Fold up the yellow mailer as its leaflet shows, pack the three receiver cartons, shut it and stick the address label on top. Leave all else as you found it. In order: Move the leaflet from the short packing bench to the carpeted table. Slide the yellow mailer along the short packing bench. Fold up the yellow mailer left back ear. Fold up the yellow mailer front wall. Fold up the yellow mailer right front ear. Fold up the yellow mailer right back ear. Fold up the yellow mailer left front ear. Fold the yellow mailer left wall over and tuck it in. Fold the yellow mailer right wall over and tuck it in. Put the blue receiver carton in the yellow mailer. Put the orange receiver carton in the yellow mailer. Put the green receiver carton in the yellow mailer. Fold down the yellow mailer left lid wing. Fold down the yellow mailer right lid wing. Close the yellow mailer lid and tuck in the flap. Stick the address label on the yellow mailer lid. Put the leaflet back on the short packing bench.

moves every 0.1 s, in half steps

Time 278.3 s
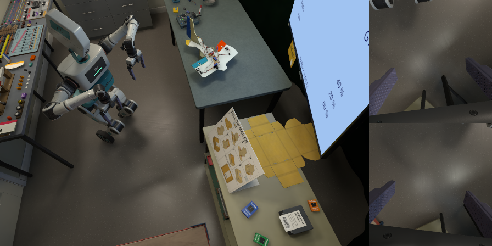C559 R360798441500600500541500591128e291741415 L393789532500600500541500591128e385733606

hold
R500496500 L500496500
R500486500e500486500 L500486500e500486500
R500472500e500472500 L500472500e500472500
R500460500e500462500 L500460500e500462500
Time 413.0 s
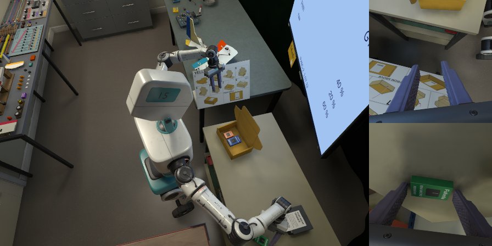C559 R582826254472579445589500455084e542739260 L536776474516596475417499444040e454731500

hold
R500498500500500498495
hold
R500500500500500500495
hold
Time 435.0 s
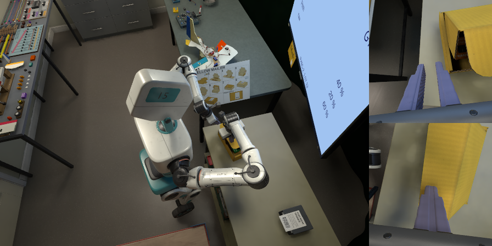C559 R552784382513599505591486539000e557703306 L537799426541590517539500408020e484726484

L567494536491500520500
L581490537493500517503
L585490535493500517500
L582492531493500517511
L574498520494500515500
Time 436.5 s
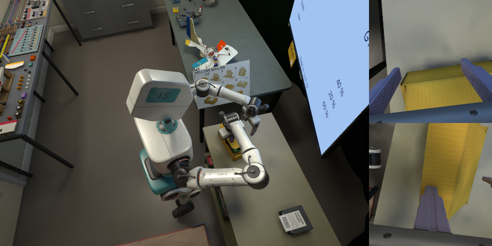C559 R552784382513599505591486539000e557703306 L583807417504600502539501408111e511736444

hold
hold
hold
L502500500
L502500502
hold
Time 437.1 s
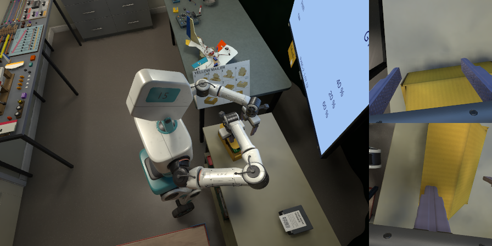C559 R552784382513599505591486539000e557703306 L583807418505600503539500408111e511736444

hold
hold
L499526492
L498550486500498500500
L491546485
R502504502 L486528488
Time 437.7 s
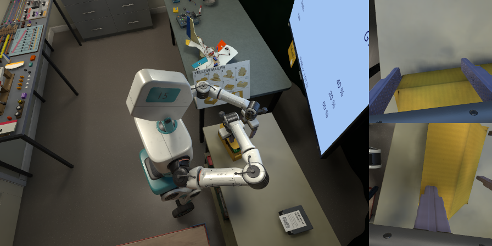C559 R552784382513599505591486539000e557703306 L582814416505600503540501408111e511739444

R500516500 L489514494
R500530500
R502536500500498500500 L500500500
R506538501e505510507
R511538504
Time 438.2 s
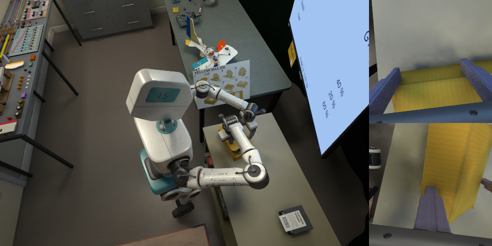C559 R552791382512599505591487540000e558705307 L581816415505600503540501408111e510740445

R511536504
R511538504
R509538505
R504540501
R498544498
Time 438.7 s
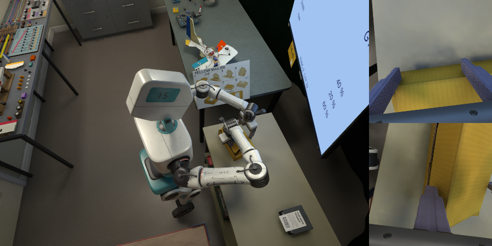C559 R553801383512599505591487540000e560710310 L581816415505600503540501408111e510740445

R493546497
R493544497
R498528498
hold
hold
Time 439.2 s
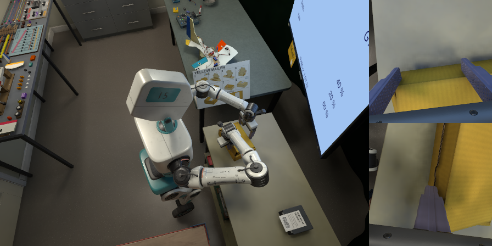C559 R551809382513599505591486540000e561714311 L581816415505600503540501408111e510740445

hold
R493486495
R487470492
R489450494e489468484
R500438500e486464488
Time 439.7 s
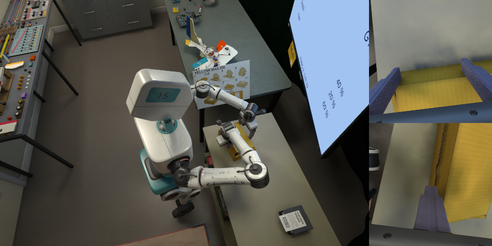C559 R550801381513599506591486539000e560710309 L581816415505600503540500408111e510740445

R517450507
R533474515500498500500
R537496518
R533514515
R520542509
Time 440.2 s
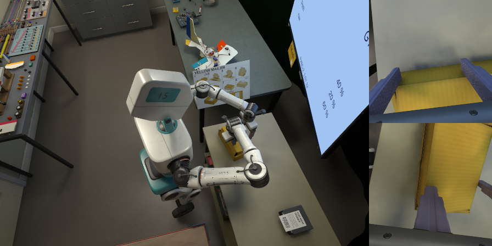C559 R558798384513599506591486540000e560709309 L581816415505600503540500408111e510740445

R507564503
R500556500
R500534500 L500502500
R500522500
R500522500
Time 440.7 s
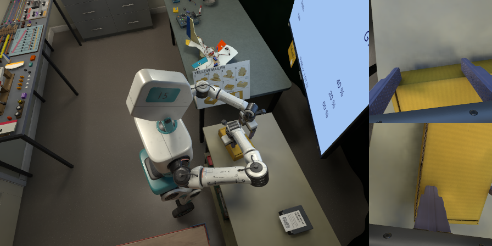C559 R557809384513599506591486540000e562714312 L581816415505600503540500408111e510740445

R500522500
R500518500
R500516500e501500504
hold
hold
